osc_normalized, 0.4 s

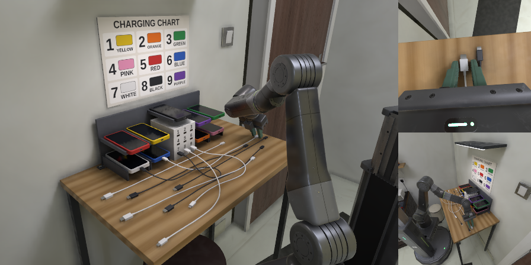R -83 -576 868, -44 -23 -87, -47 88 0, 23. Camera 550 414 1384, -31 -86 -41, -94 34 2

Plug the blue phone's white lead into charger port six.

[0.000, 0.002, -0.019, 0.000, 0.000, 0.000, 1.00]
